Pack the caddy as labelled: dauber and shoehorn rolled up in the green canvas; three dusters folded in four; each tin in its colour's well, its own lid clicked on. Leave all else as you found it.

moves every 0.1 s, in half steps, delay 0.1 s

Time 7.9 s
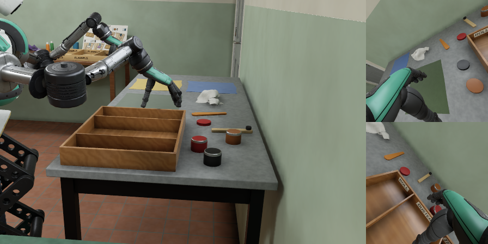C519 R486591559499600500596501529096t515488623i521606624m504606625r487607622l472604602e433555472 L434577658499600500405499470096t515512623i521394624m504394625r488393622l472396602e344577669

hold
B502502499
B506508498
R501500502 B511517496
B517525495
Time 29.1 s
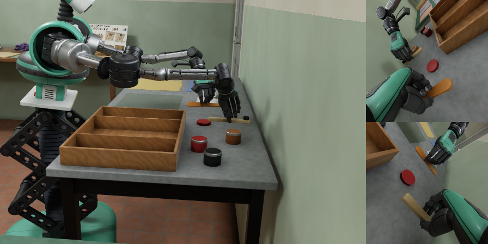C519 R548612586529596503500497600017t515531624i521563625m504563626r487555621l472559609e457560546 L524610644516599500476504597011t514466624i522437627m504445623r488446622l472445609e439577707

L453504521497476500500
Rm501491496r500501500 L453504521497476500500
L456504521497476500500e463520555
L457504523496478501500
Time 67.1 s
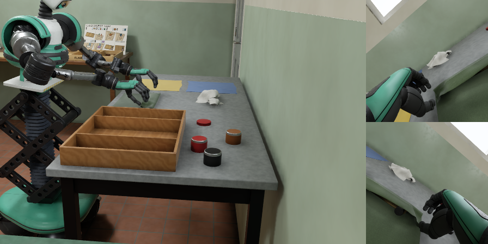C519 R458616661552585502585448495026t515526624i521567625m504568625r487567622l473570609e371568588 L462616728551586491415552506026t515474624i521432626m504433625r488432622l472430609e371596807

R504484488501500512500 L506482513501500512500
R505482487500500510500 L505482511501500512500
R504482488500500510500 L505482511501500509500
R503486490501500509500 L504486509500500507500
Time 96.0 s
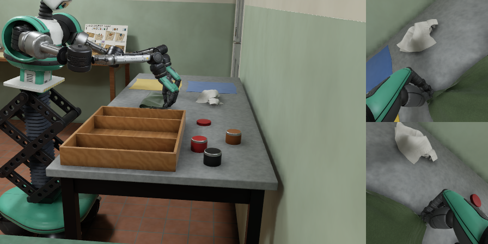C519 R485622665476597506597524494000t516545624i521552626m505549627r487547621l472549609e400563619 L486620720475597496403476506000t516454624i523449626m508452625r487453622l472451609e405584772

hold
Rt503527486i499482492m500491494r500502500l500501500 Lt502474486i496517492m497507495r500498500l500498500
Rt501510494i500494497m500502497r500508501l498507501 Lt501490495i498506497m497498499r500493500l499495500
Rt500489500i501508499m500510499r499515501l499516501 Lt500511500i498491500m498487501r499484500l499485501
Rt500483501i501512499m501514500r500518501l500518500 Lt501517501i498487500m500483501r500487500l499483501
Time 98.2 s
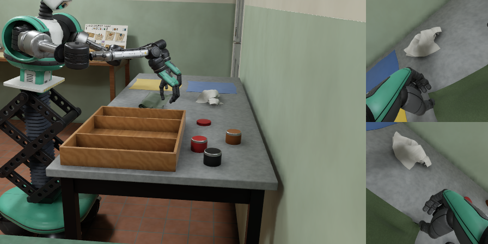C519 R486613662483598506598517495023t515528624i521565625m504566625r487566622l473567609e398558613 L487612720483598496402483506022t515472625i521435626m504435625r488434622l472432609e405582775

R495480482499500496500 L492484499499500496500
R496492491 L494492499
R499498496
hold
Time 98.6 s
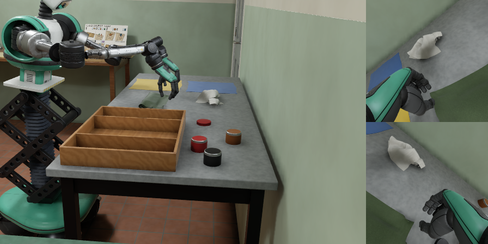C519 R485609658486599506599514494023t515528624i521565625m504566625r487566622l473567609e396558610 L485609720486599496401486506022t515472625i521435626m504435625r488434622l472432609e405582776

hold
R493494490500498497500t500497500i500503500m500503500r500503499l500503500 L493498493500500497500t500502500i500498500m500498500r500499500l500498500
R484488477501498494500t500492500i500508500m500508500r500508499l500509500 L485496482t500507500i500493500m500492500r500493500l500493500
R476482463500496490500t500486500i500514500m500514500r500514500l500514500 L474494470501502494500t500513500i500488500m500487500r500489500l500488500
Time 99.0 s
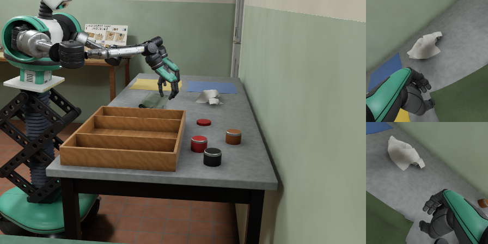C519 R484609657487599506599513495026t515527624i521567625m504567625r487568622l473569609e394558607 L485609719487599496401487506024t515473625i521434626m504434625r488433622l472431609e405583776

R469478453499494488500t500484500i500516500m500515500r500515500l500515500 L469492460500502493500t500516500i500484500m500485500r500485500l501487500
R464476449499492488500m500511500r500511500 L466496458501500492500t500518500i500483500m500484500r500483500l500483499
R463476451500492490500l500505500 L464496457501500492500t500515500i500485500m500485500r500485500l500485498
R463480451500490490500 L465498454503500493500r500490500
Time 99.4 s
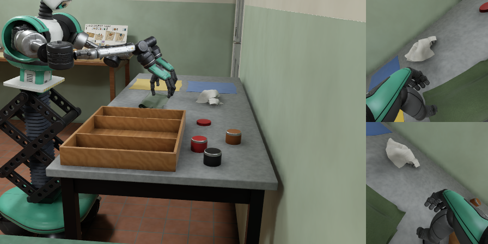C519 R478604647496600505600504499058t515510624i521584626m504583625r487584621l472586609e384557595 L478608711492600496400492506062t515491625i521414626m504415625r487415622l472412609e403586775

R461484452500490493500 L467500453501500494500
R459486453500488497500 L465502451502500496500r500498500
R459486453500484500500 L465504451504500495500
R458486454500484500500 L466506448504502495500
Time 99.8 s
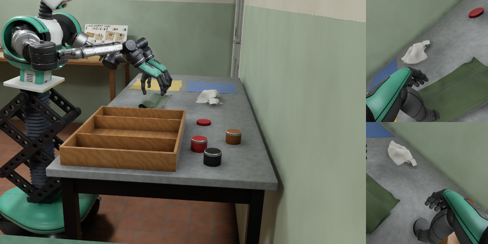C519 R470600637500600505600500508060t515509624i521584625m504584625r487585621l472587610e372556586 L471608700496600498400497506075t515498625i521408626m504408625r487407622l472406607e403588770

R457488457501484502500 L468508451502500496500
R465492464501486502500 L473506458502500496500
R474496474500490500500 L479504471
R486496488 L490504485
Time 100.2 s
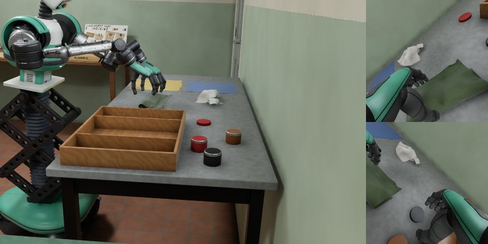C519 R461598628499600505598499519060t515509624i521584625m504584625r487585621l472587610e363555581 L464610690500600500400500506075t515498625i521408626m504408625r487407622l472406607e403589765

hold
hold
hold
hold
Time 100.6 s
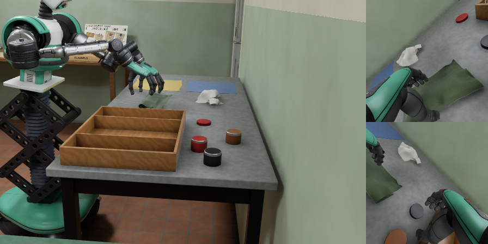C519 R461598627499600505598500520060t515509624i521584625m504584625r487585621l472587610e362555581 L464610690500600500400500506075t515498625i521408626m504408625r487407622l472406607e403589765

hold
L500504500
L500508500
L500512500500498500500
L500512500
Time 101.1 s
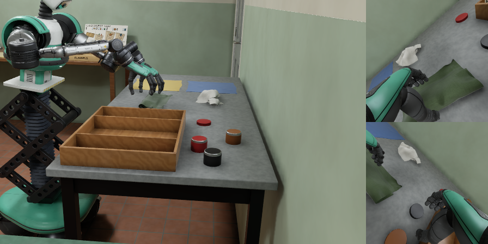C519 R461598627499600505598500520060t515509624i521584625m504584625r487585621l472587610e362555581 L464611690500600500400500506075t515498625i521408626m504408625r487407622l472406607e402590765

L500510500
L500510500500498500500
L498510501
L500510500
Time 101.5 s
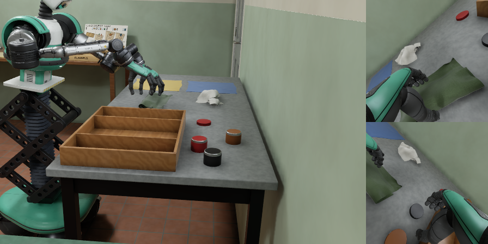C519 R461598627499600505598500520060t515509624i521584625m504584625r487585621l472587610e362555581 L464614690500600500400500505075t515498625i521408626m504408625r487407622l472406607e402591765

L501510502e501498504
L500512500500498500500
L500510500
L500512500
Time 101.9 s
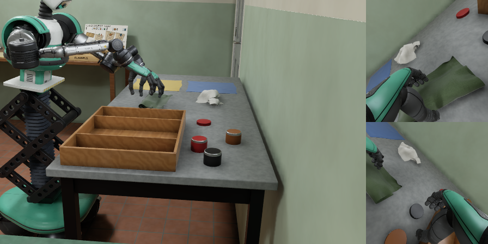C519 R461598627499600505598500520060t515509624i521584625m504584625r487585621l472587610e362555581 L464616690500600500400500504075t515498625i521408626m504408625r487407622l472406607e402591765

L500512500500498500500
L500512500
L500510500
L498510501
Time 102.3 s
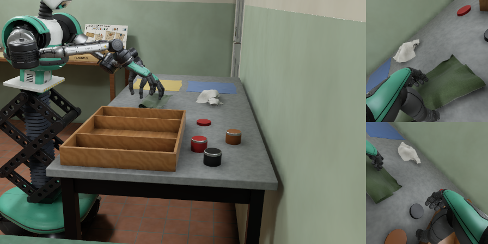C519 R461598627499600505598500520060t515509624i521584625m504584625r487585621l472587610e362555581 L465619690500600500400500503075t515498625i521408626m504408625r487407622l472406607e401592765

L498510501
L500510500
hold
hold
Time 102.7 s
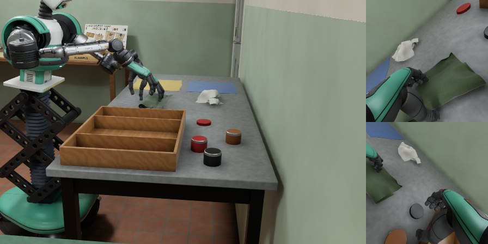C519 R461598627499600505598500520060t515509624i521584625m504584625r487585621l472587610e362555581 L464621690500600500400500503075t515498625i521408626m504408625r487407622l472406607e400593765

hold
Lt500497500i500503500m500505500r500504500l500504502
hold
Lt500497500i500503500m500505500r500505500l500504501
Lt500497500i500503500m500505500r500505500l500506501
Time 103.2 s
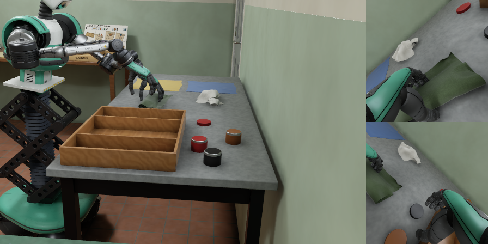C519 R461598627499600505598500520060t515509624i521584625m504584625r487585621l472587610e362555581 L464621690500600500400500503069t515496625i521411626m504412625r487411622l472410609e400593765

Lt500497500i500503500m500505500r500505500l500506500
Lt500497500i500503500m500505500r500505500l500506500
Lt500497500i500503500m500505500r500505500l500504500
Lt500497500i500504500m500505500r500505500l500505500
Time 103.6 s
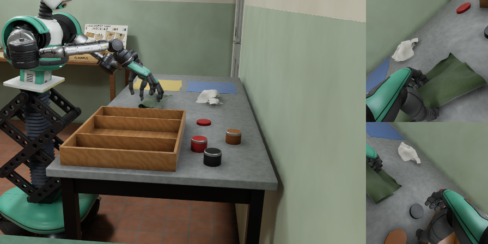C519 R461598627499600505598500520060t515509624i521584625m504584625r487585621l472587610e362555581 L465621690500600500400500503062t515493625i521414626m504417625r488417622l473417609e400593765

Lt500496500m500505500r500505500l500505500
Li500504500m500505500r500505500l500505500
Lt500496500i500504500m500505500r500505500l500505500
Lt500496500i500504500m500505500r500505500l500505500
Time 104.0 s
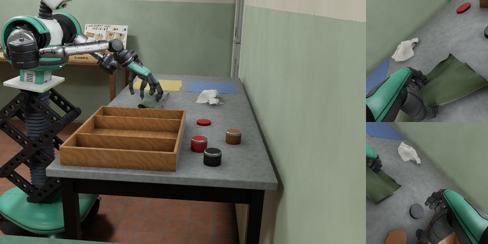C519 R461598627499600505598500520060t515509624i521584625m504584625r487585621l472587610e362555581 L465621690500600500400500503053t515489625i521419626m504423626r488423622l472423609e400593765

Lt500496500i500505500m500506500r500505500l500505500
Lt500495500i500505500m500506500r500506500l500505500
Lt500495500i500506500m500506500r500506500l500505500
Lt500494500i500506500m500506500r500506500l500505500
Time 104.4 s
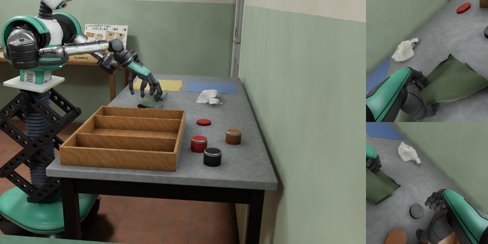C519 R461598627499600505598500520060t515509624i521584625m504584625r487585621l472587610e362555581 L464621690500600500400500503043t515485625i521425626m504429626r488431622l472430609e400593765

Li500506499m500507499r500506500l500505500
Lt500498500i500507500m500507499r500506500l500505500
Lm500503499r500506499l500505500
Li500506500r500507499l500505500
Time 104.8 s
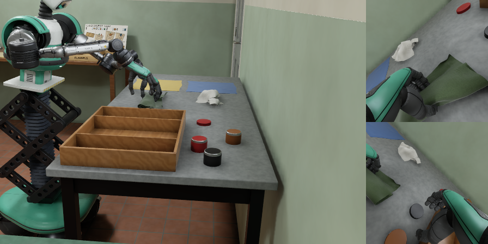C519 R461598627499600505598500520060t515509624i521584625m504584625r487585621l472587610e362555581 L465621690500600500400500503041t516487625i521430626m504432626r487435622l472436609e400593765

Li500508499r500507499l500505500
Lt499495499i501509499l500505500
Lt499494499i500504499m500501499r500502499l500502500
Lt500486498i500506498m500503499l500497500
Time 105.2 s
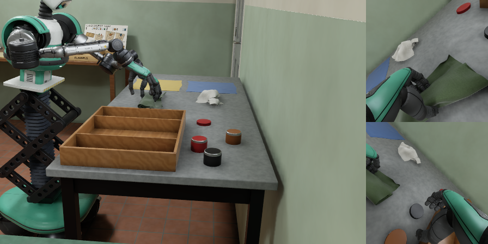C519 R461598627499600505598500520060t515509624i521584625m504584625r487585621l472587610e362555581 L465621690500600500400500503042t516490625i521434626m504433626r487439622l472442609e400593765

Lt500479497i500509497m500504498
Lt501475497i500512497m500505499
hold
L500504500t500476496
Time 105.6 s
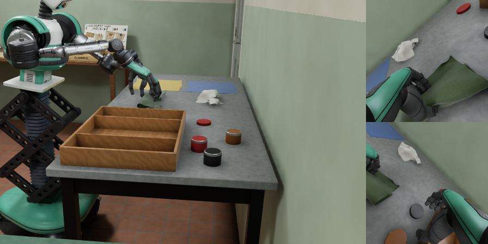C519 R461598627500600505598499520060t515509624i521584625m504584625r487585621l472587610e362554581 L464620690500600500400500503037t516486625i521434626m504435625r487439622l472438609e401593765

Lt500477496i499512497m500506499r501503500l500501500
Li499512497l500502500
Lt501479496
Lm501507498r500502500
